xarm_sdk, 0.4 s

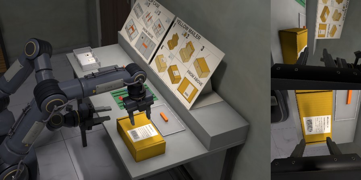R 596 -221 174, 11 0 -99, 99 0 11, 59. L 497 -105 149, 99 0 -14, 14 0 99, 40. Base. Camera 144 -1170 1073, 33 74 -58, 91 -41 0
right.set_servo_cartesian([596.1, -221.0, 173.7, 173.4, -0.2, 89.8])
right.set_gripper_position(460)
left.set_servo_cartesian([496.7, -105.3, 148.5, 98.1, -0.1, 89.8])
left.set_gripper_position(312)
base.move(0.0, 0.0, 0.0)

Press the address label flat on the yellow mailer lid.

right.set_servo_cartesian([596.9, -227.6, 191.8, 172.0, -0.1, 89.8])
left.set_servo_cartesian([496.9, -105.3, 148.4, 98.2, -0.1, 89.8])
base.move(0.1, 0.0, 0.0)
